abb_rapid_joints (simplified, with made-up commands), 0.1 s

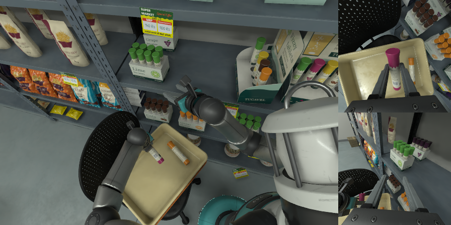R joints 42 -5 -34 118 -9 -101 -155, 508 21 1056, 87 12 -48, 14 -99 0, 47. L joints 65 48 -80 94 -115 70 60, 481 195 796, 25 -6 -97, 21 -97 12, 29. Torso joints 201. Camera 105 174 1600, 51 -15 -85, -46 -88 -11
T_ROB_R: MoveAbsJ [42.1,-5.1,-34.2,117.6,-8.9,-100.8,-154.6], v10, fine, tool0;
T_ROB_R: g_MoveTo 46.8;
T_ROB_L: MoveAbsJ [65.2,48.4,-79.6,94.2,-115.4,70.1,60.3], v10, fine, tool0;
T_ROB_L: g_MoveTo 28.7;
Set_torso [201.1];

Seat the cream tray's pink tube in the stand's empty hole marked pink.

T_ROB_L: MoveAbsJ [66.1,48.7,-78.8,93.3,-112.4,64.8,42.9], v200, fine, tool0;
T_ROB_L: g_MoveTo 23.7;
